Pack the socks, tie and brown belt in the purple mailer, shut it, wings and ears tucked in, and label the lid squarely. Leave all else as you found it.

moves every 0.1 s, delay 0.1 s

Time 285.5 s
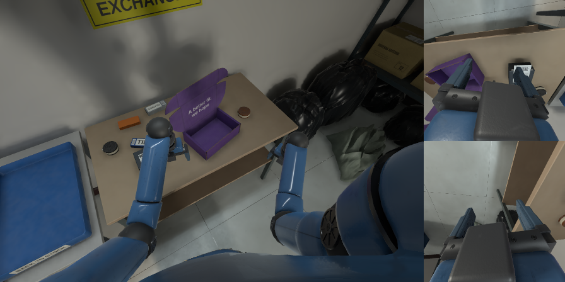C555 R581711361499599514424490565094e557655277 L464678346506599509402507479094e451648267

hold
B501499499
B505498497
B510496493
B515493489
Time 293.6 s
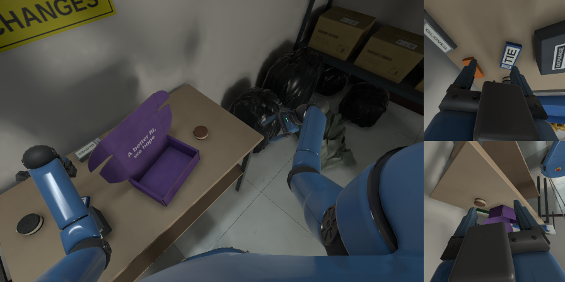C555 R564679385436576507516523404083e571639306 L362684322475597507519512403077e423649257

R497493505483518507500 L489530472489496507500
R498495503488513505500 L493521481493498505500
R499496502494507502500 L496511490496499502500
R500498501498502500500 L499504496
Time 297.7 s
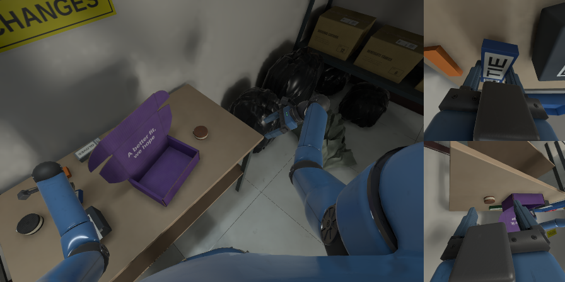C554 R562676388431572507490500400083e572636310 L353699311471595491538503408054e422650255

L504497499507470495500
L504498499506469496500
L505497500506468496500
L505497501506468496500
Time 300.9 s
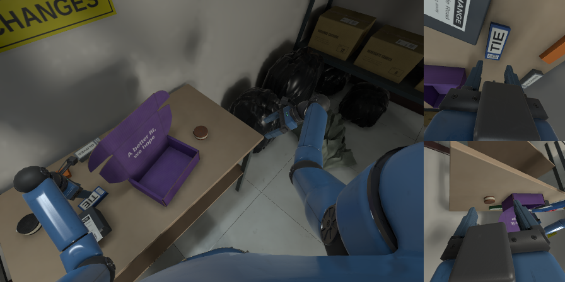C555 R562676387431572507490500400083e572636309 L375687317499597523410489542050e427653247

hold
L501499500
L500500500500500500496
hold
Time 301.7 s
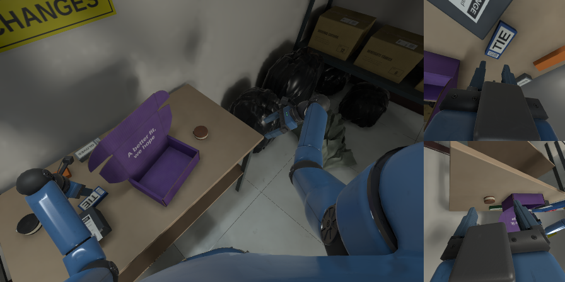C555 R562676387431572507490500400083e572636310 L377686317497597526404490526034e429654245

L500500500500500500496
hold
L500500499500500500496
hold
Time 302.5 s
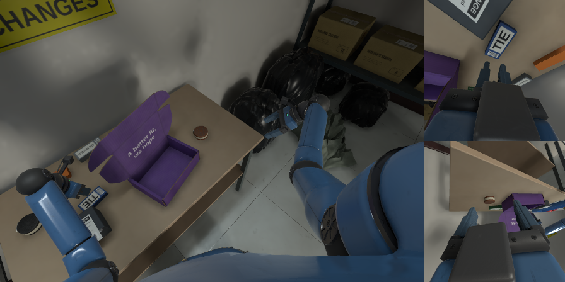C555 R562676387431572507490500400083e572636309 L377686317497597526404490526018e429654245

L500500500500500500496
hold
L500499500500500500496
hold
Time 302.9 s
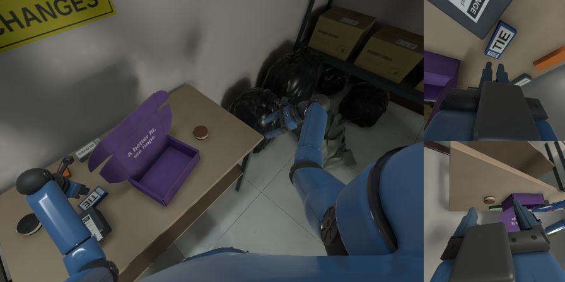C555 R562676387431572507490500400083e572636309 L377686317497597526404490526010e429654245

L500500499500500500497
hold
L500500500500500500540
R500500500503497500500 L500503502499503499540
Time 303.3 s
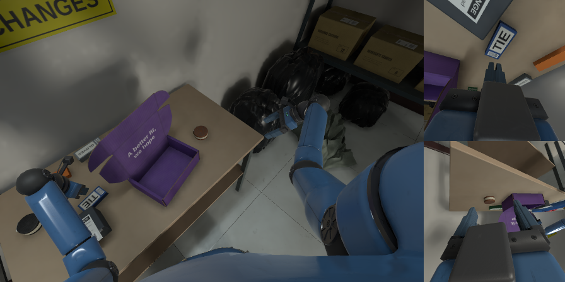C555 R562676387431572507490500400083e572636309 L377686317497597526404490526004e429654245

R499500500508492499500 L499508503498507498540
R498499499513486498500 L497514505497512497540
R497499499518481498500 L496519507495516497540
R497500500521478498500 L496518507495515497540
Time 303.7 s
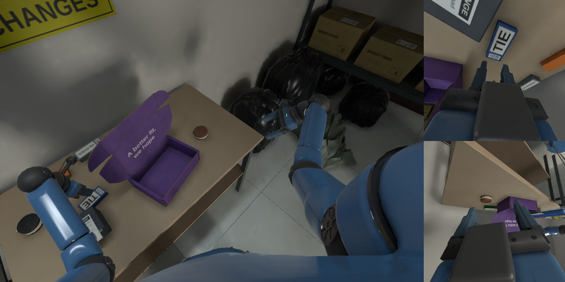C554 R562676387431572507506515401083e572637309 L376691319504598522408495539041e426653248

R498500500522477498500 L497514506497512497530
R498499499521477498500 L499508503498507498500
R498499499521478498500 L500502500
R498499499522478498500
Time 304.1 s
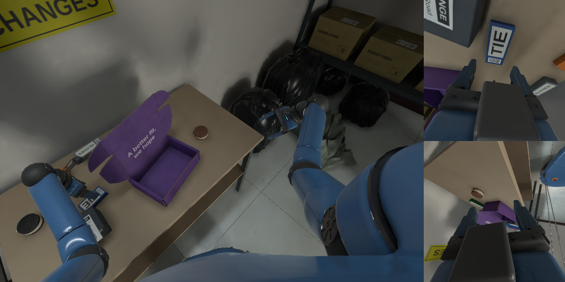C555 R561676387431572507539545420083e572637309 L375697321510598516415501553078e422650252

R498499499522477498500
R497500499522477498500
R497500499522477498500
R498500499521478498500
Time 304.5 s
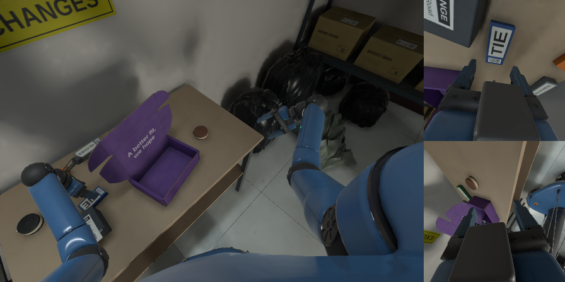C554 R560676387431572507563565457083e571638309 L375696321510598516415500553078e422650253

R498499500521478498500
R498499499522477498500
R498499499522477498500
R497500499522478498500
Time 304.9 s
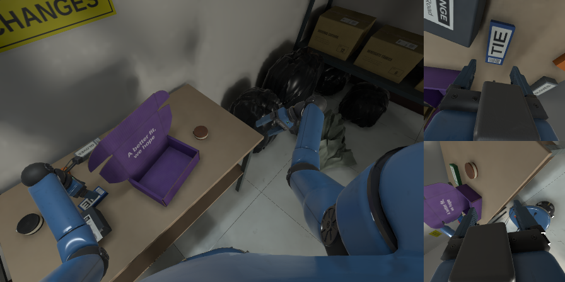C555 R559676387431572507572569504083e570638308 L375696321510598516415500553078e422650253

R497500499522478498500
R498500499521477497500
R498499500521477497500
R498499500522477498500
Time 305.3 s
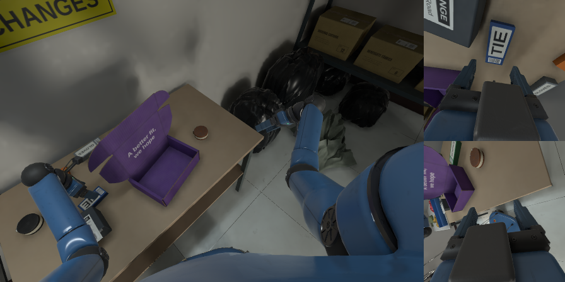C555 R558676386431572506565557550083e570638308 L375696321510598516415500553078e422650253

R497500499522477498500
R497500499522478498500
R498499499522478498500
R498499499521478498500
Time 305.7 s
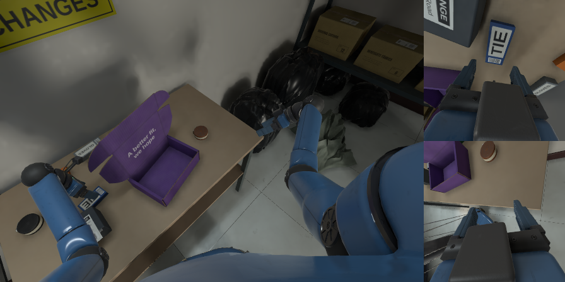C555 R556676386431572507542532585083e569639307 L375696321510598516415500553078e422650253

R497500499521478498500
R498500500518481498500
R499499500513486499500
R499499499507492499500
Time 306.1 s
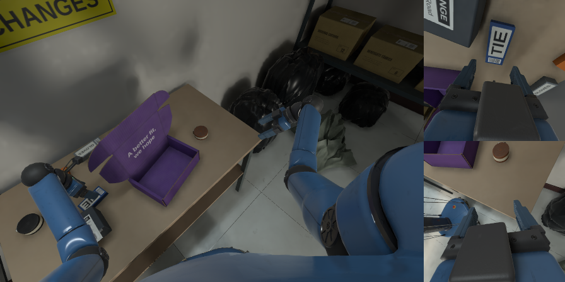C555 R555676386431572507514504599083e569639307 L375696321510598516415500553078e422650253

R500500499503497500500
R500500500
hold
hold
L500505501
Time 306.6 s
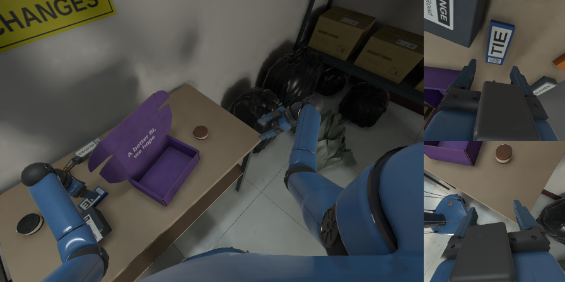C555 R555676386431572507509500600083e569639307 L375696321510598516415500553078e422650253

L500512503500501500496
L501520504
L501526505
L502526504
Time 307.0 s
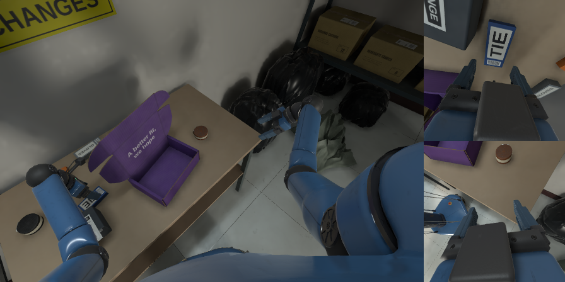C554 R555676386431572507509500600083e569639307 L375702322511598516416500554078e422650253

L502522503500500500496
L502518502
L501515501501500501496
L500509500
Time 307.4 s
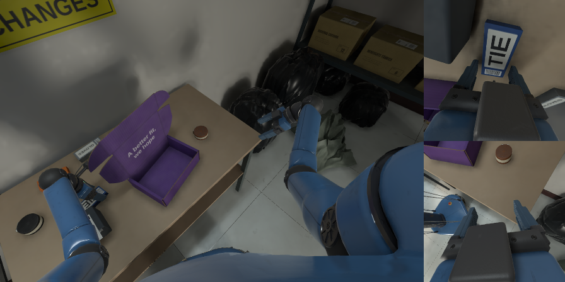C555 R555676386431572507509500600083e569639307 L376712323511598515416501554069e422650254

L500503500500500500496
L500500500
L500500500500500500496
hold
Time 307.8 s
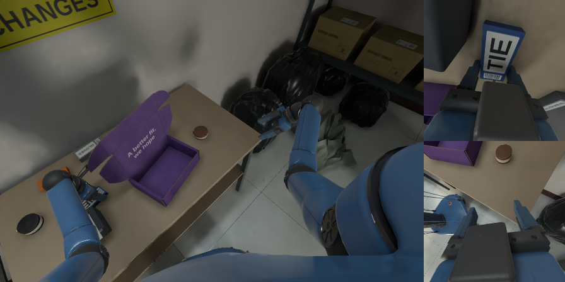C554 R555676386431572507509500600083e569639307 L376714324510598516416500554061e422650254

L500499499500500500496
hold
L500499500500500500496
hold
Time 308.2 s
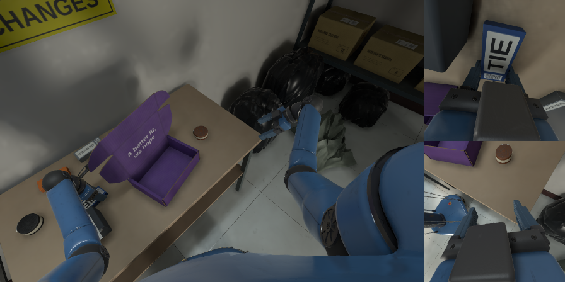C555 R555676386431572507509500600083e569639307 L376714323510598516416500554054e422650254

hold
L500489500
L500478500
L500469499
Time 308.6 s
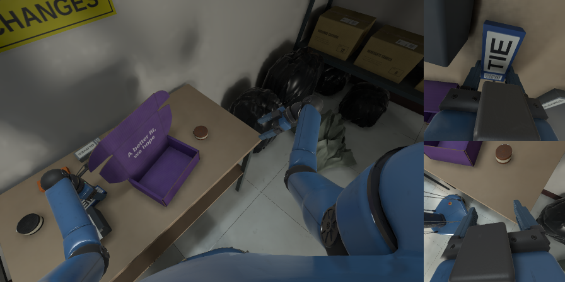C555 R555676386431572507509500600083e569639307 L376711324510598516416500554054e422650254

L500465499501501499500
L497472499505507498500
L496482499510513497500
L502487499515518497500
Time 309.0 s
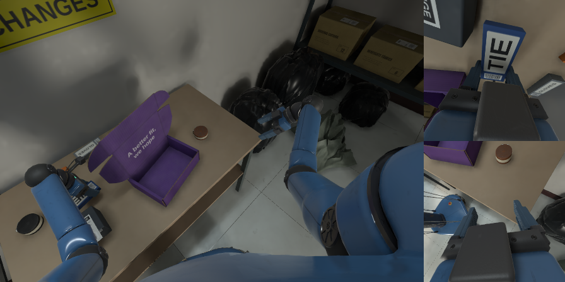C555 R555676386431572507509500600083e568639307 L375698323513597521420498560054e421650253

L509486499518522499500
L514483497520522503500
L515482494520520507500
L512483490516516511500
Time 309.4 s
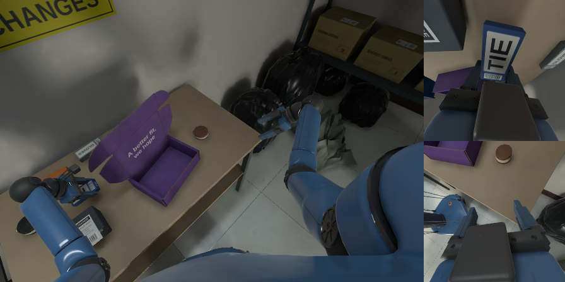C555 R555676386431572507509500600083e569639307 L379692322521589541443477579054e424652246

L509483486510512514500
L517482480501513514500
L526482475494516512500
L527487480491515508500
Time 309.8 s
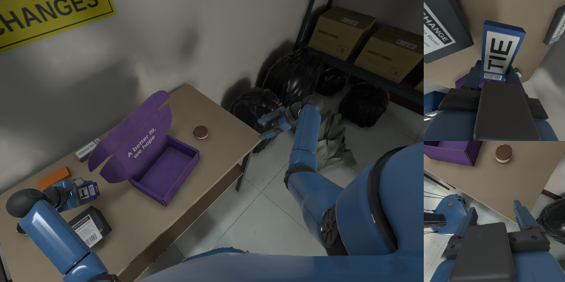C554 R555676386431572507509500600083e569639307 L386684315514588546468460586054e433656237

L523493488492511503500
L513496494495506500500
L504499498
hold
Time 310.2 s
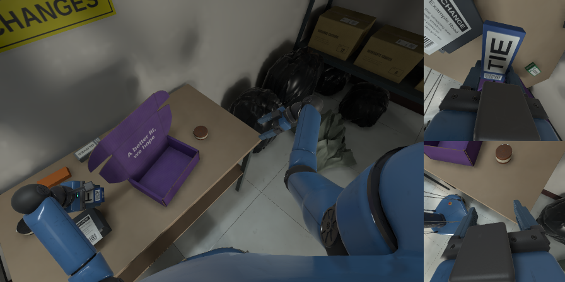C555 R555676386431572507509500600083e568639307 L394681310515592536482467593054e436657236

hold
hold
B500497504
B501493511
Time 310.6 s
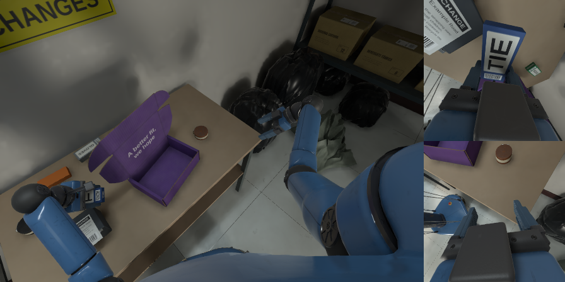C554 R555676386431572507509500600083e569639307 L394681310515592536482467593054e437657236

B502488520
B503483527
B503478534
B504474541
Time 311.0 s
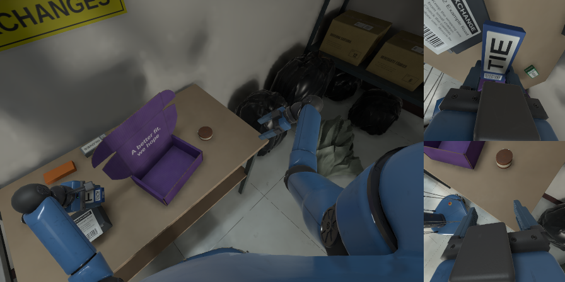C554 R556676386431572507509500600083e569639306 L394681310515592536482467593054e436657236

B505470548
B506466555
B507463560
B508460565
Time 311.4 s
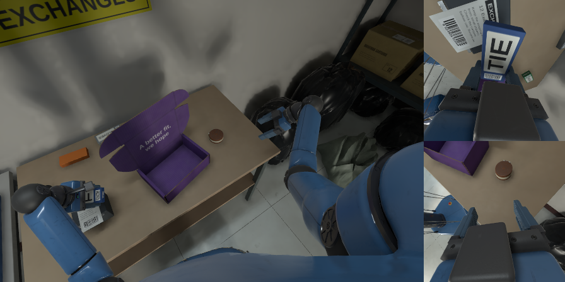C554 R555676386431572507509500600083e569639305 L394681310515592536482467593054e435657237

B509457570
B509455574
B510453576
B510452578
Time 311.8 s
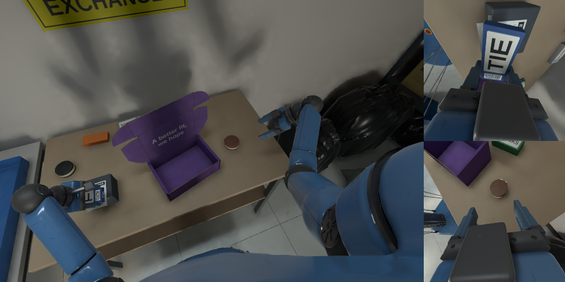C554 R555676386431572507509500600083e569639304 L394681310515592536482467593054e434657237

B510451580
B510451581
B511450581
B510451580
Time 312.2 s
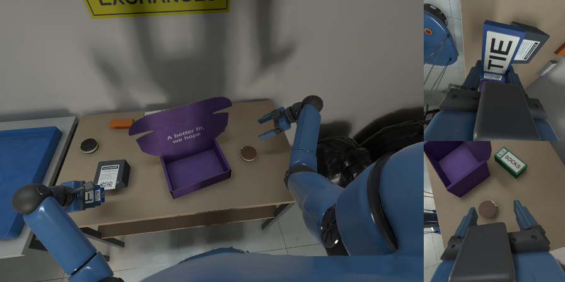C554 R555676386431572507509500600083e569639304 L394681310515592536482467593054e434657237

B510452579
B509454576
B509455573
B508458569
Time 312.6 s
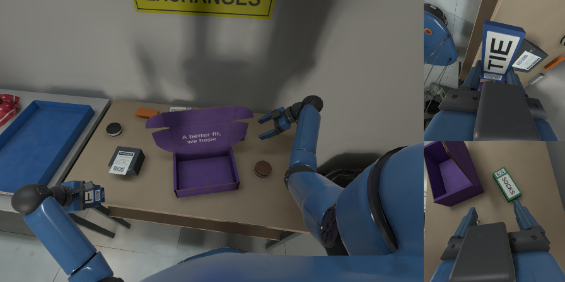C555 R555676386431572506509500600083e568639304 L394681310515592536482467593054e434657237

B508461564
B507464559
B506467553
B505471547
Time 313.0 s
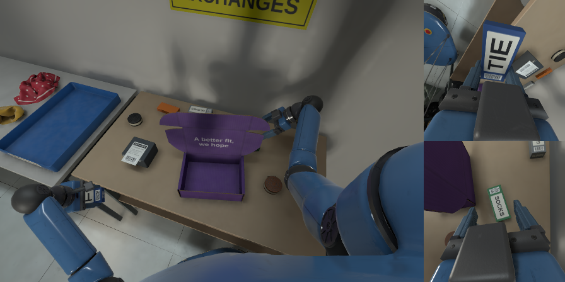C555 R555676386431572506509500600083e568639305 L394681310515592536482467593054e435657236

B504475540
B503480533
B502484526
B501489518
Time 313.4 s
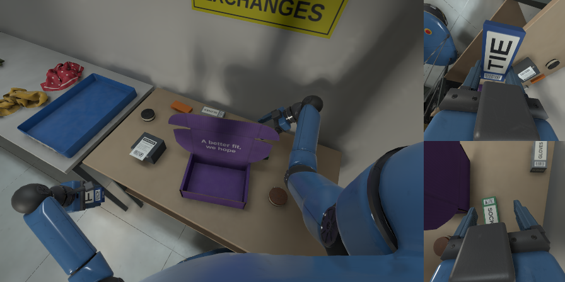C555 R555676386431572506509500600083e568639306 L394681310515592536482467593054e435657236

B501494510
hold
hold
hold
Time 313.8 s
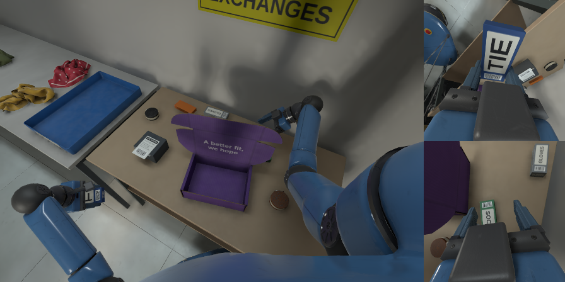C555 R555676386431572506509500600083e568639307 L394681310515592536482467593054e436657236

hold
hold
hold
R501507497500500500503
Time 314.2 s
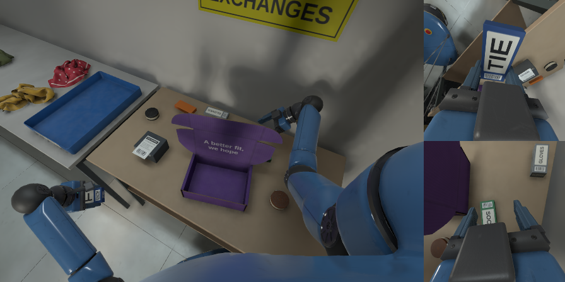C554 R555676386431572507509500600083e569639307 L394681310515592536482467593054e437657236

R502515493
R504523488500501500500
R506530485
R506534484500501500500
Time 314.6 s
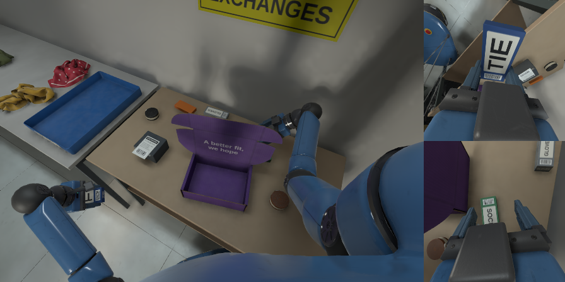C555 R557684382431572507510500599086e569641304 L394681310515592536482467593054e437657236

R506533485
R505526488
R503517492500501499500
R501509496
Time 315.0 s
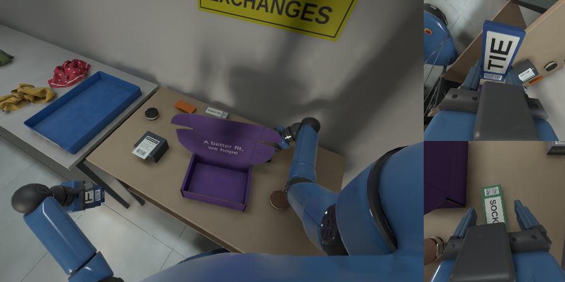C555 R559697376431572507511500599086e568644299 L394681310515592536482467593054e436657236

hold
hold
hold
R497510499500500500497
R492520499
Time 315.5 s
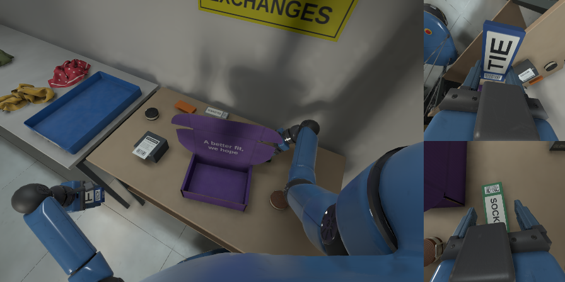C555 R559698376431572508512500599086e568645298 L394681310515592536482467593054e437657236

R487525500
R485525501500500500496
R487521501
R490515501500500500496
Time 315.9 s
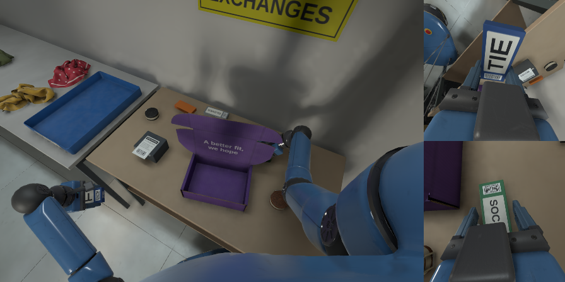C555 R554709376431572508511500599079e567645299 L394681310515592536482467593054e437657236

R495508501
R499502501500500500496
hold
R500499500501501499496
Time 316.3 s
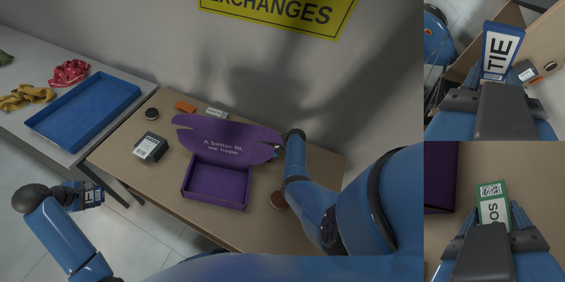C555 R551713376431572507511501599071e566644301 L394681310515592536482467593054e437657236

hold
R500500499500500500496
hold
R500500500500500500496
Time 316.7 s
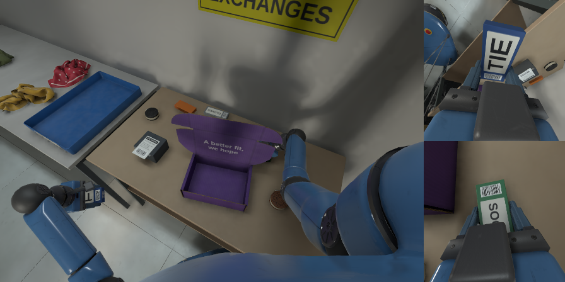C554 R551713376431572508512500599066e566644300 L394681310515592536482467593054e437657236

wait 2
R500490499
R500478499
R500469500500500501500
R499462501502500502500
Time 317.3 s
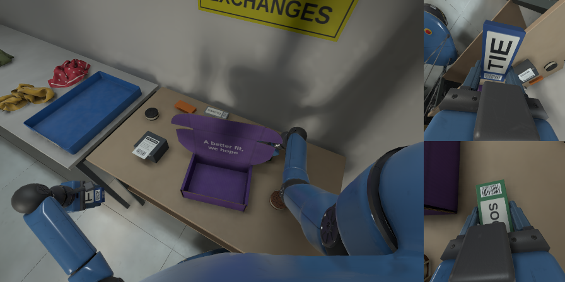C555 R551708376432572509512500599065e565646298 L394681310515592536482467593054e436657235

R496455504505500503500
R494450506509500505500
R492446508512500507500
R490443509514500508500
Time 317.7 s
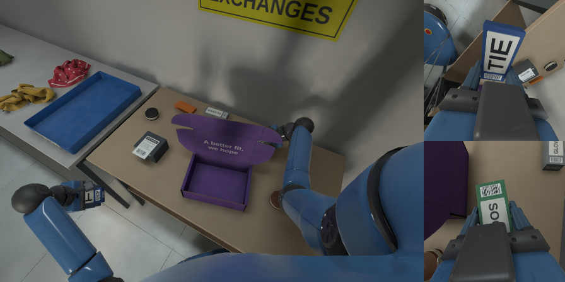C555 R550689378429569514512492599065e564648294 L394681310515592536482467593054e437657236

R489441508515500508500
R489440505514500508500
R489440501514500507500
R488441497514499507500
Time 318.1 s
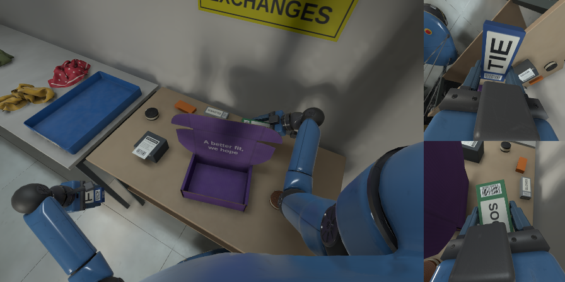C555 R545663381422556528515473595065e563649292 L394681310515592536482467593054e437657236

R486442492513498506500
R485443488512498505500
R482446484510498504500
R479448481509498504500
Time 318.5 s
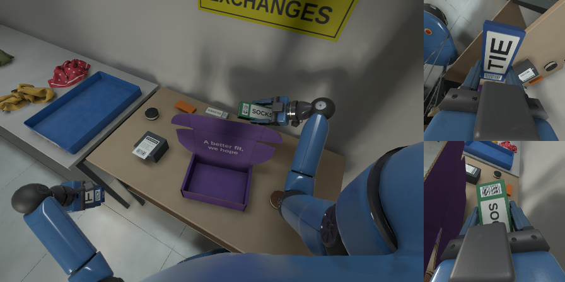C555 R539637378417542537516456588065e563650290 L394681310515592536482467593054e437657236

R475451478507498504500
R472456475504498504500
R467463474500498503500
R464470475497499503500
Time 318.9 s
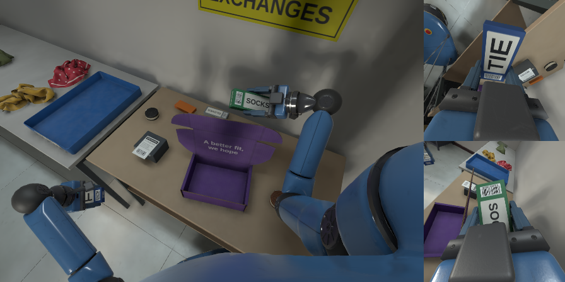C555 R528616368414534539517448584065e561650290 L394681310515592536482467593054e437657236

R467481480494500502500
R470491485491501502500
R467498486487503502500
R461505484482505502500
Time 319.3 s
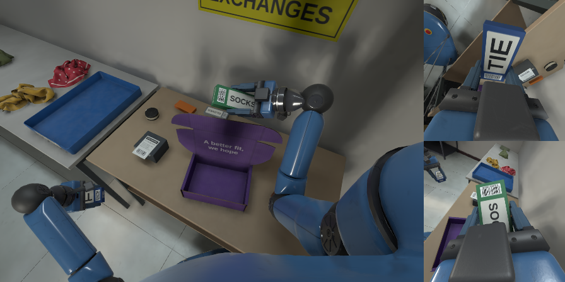C554 R514607359413535536518456588065e556650291 L394681310515592536482467593054e437657236

R456514483476508501500
R454523483472510499500
R457532485471512497500
R463538486472514496500
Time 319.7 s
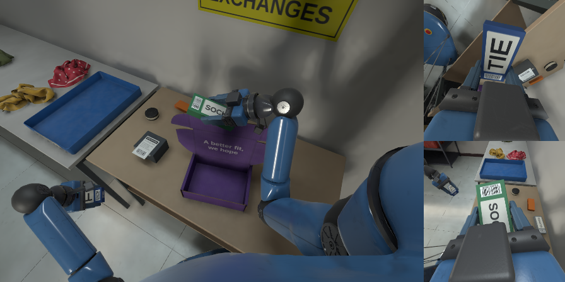C555 R494613352417546531530489595065e547652288 L394681310515592536482467593054e437657236

R471545487474517494500
R478550488475518491500
R485553488478520489500
R493556489481522486500
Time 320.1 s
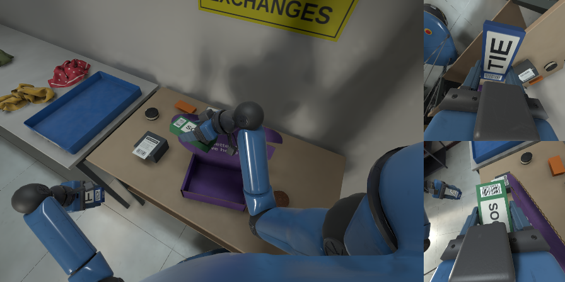C555 R480633346430566528553522582065e541654280 L394681310515592536482467593054e437657236

R502558491485523483500
R511557493489523482500
R519554495493523481500
R523548497497521481500
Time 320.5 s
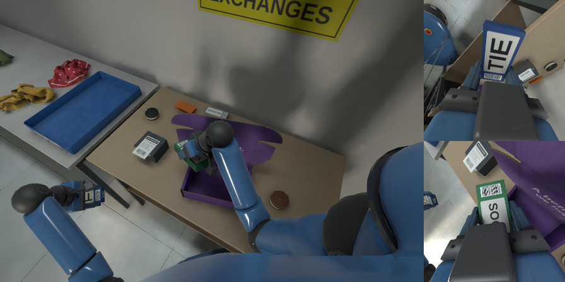C555 R480659342459586530583521552065e540656271 L394681310515592536482467593054e437657236

R521537498498516484500
R515525498499511489500
R507512499499506494500
hold
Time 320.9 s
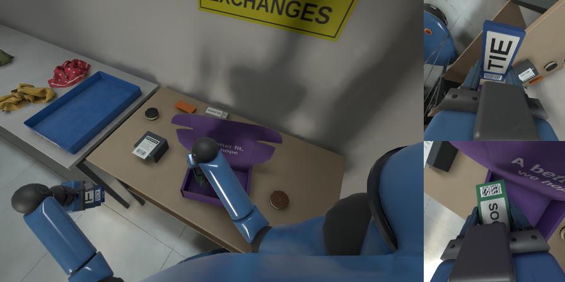C555 R489676341489594533596502528065e541657266 L394681310515592536482467593054e437657236

R500499500
hold
R501499498
R503499493
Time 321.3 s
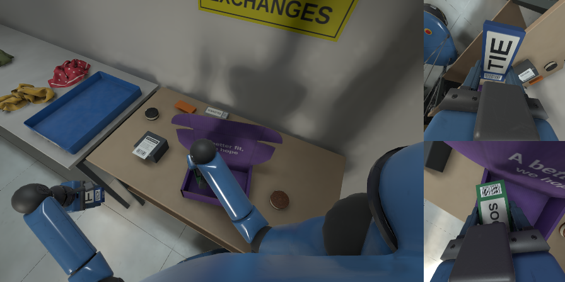C555 R489677341491594533596500527065e541657266 L394681310515592536482467593054e437657236

R504499487
R504499484
R504500484
R503500490
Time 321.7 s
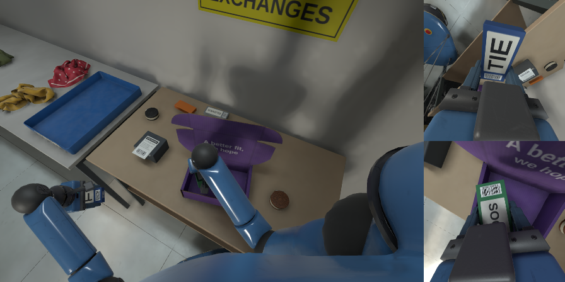C555 R491677336491594533596500527065e543657263 L394681310515592536482467593054e437657236

hold
hold
hold
hold
